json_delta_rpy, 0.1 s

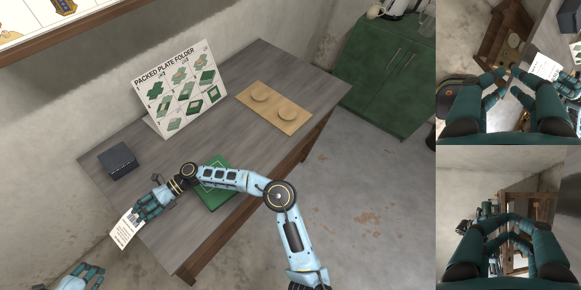R 631 -161 951, 35 91 -20, -4 -20 -98, 0, tips 18 -4 130, 19 6 130, -19 5 130, -19 -5 130. L 619 38 950, 17 -53 -83, 26 -79 56, 7, tips 19 11 131, 19 -11 131, -19 -11 131, -19 11 131. Base. Camera 268 -85 1745, 30 -47 -83, -85 -53 0

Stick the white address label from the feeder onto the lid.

{"right": {"position": {"x": -2.8, "y": 1.8, "z": 0.1}, "rotation": {"roll": 0.0, "pitch": -0.1, "yaw": 2.1}}}
